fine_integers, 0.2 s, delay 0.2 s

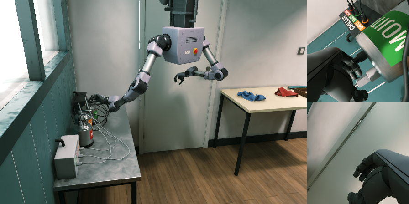R 290 -283 201, 32 1 -95, 94 14 32, 34, tips 15 22 124, 23 72 125, 5 71 125, -11 40 66, -27 37 60. L 357 646 184, 23 97 -4, -97 23 1, 33, tips 15 -23 125, 23 -71 125, 5 -71 125, -11 -40 66, -27 -38 59. Base. Camera -1207 1299 878, 71 -60 -38, -64 -77 3
28980,-28344,20141,18854,21808,3164,3433,1520,2225,12417,2272,7180,12507,500,7137,12506,-1132,4024,6612,-2697,3729,5953,35735,64614,18383,-10583,13532,10325,3257,1501,-2304,12452,2259,-7060,12542,500,-7061,12549,-1131,-4007,6588,-2709,-3782,5937,0,0,0

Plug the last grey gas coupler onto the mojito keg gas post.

28983,-28342,20111,18855,21808,3165,3425,1510,2228,12420,2243,7175,12507,500,7179,12468,-1142,4023,6622,-2727,3722,5962,35168,62390,18758,-10580,13535,10328,3950,1509,-1949,12417,2254,-7400,12523,500,-7421,12531,-1151,-3994,6613,-2743,-3791,5972,-1,4,3
